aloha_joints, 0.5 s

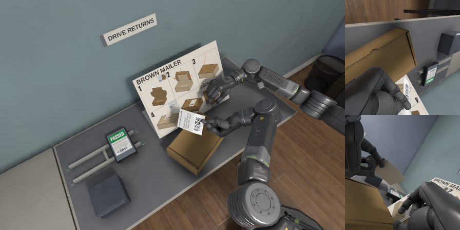R joints 79 31 -43 53 121 -65 -59, 686 -149 946, 16 64 -76, 38 67 64, 5, tips 15 32 124, 15 61 125, 6 43 74, -10 40 66, -22 39 60. L joints 112 -6 -98 72 48 -103 -96, 639 -12 1012, 94 34 7, 4 -30 95, 0, tips 7 -50 121, 19 -36 120, 6 -44 74, -10 -40 66, -21 -39 59. Torso joints 179. Base. Camera 435 330 1644, 41 -39 -82, -77 -64 -8
[1.957, -0.108, -1.709, 1.257, 0.842, -1.802, -1.670, 0.00, 0.007, -0.050, 0.121, 0.019, -0.036, 0.120, 0.006, -0.044, 0.074, -0.010, -0.040, 0.066, -0.021, -0.039, 0.059, 1.375, 0.536, -0.749, 0.920, 2.108, -1.136, -1.025, 0.05, 0.015, 0.032, 0.124, 0.015, 0.061, 0.125, 0.006, 0.043, 0.074, -0.010, 0.040, 0.066, -0.022, 0.039, 0.060, 0.179, 0.000, 0.000, 0.000]

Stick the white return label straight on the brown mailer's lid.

[2.019, -0.129, -1.713, 1.177, 1.053, -1.807, -2.335, 0.00, 0.015, -0.041, 0.124, 0.016, -0.050, 0.125, 0.006, -0.043, 0.074, -0.010, -0.040, 0.065, -0.021, -0.039, 0.059, 1.375, 0.536, -0.749, 0.920, 2.108, -1.136, -1.025, 0.06, 0.015, 0.032, 0.124, 0.016, 0.062, 0.126, 0.006, 0.043, 0.074, -0.010, 0.040, 0.066, -0.021, 0.039, 0.060, 0.179, 0.000, 0.000, 0.000]
